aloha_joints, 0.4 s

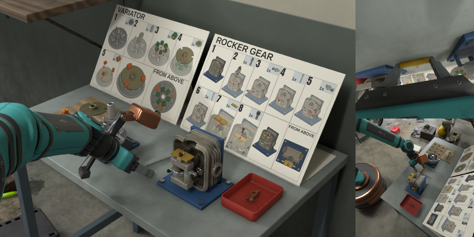R joints -34 9 112 -55 37 83, 742 322 19, 69 -13 -71, 19 98 0, 75. Camera -2 -428 756, 67 56 -49, 64 -77 0
[-0.589, 0.153, 1.953, -0.956, 0.652, 1.457, 0.68]

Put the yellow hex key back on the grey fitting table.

[-0.589, 0.154, 1.960, -0.965, 0.645, 1.461, 0.59]
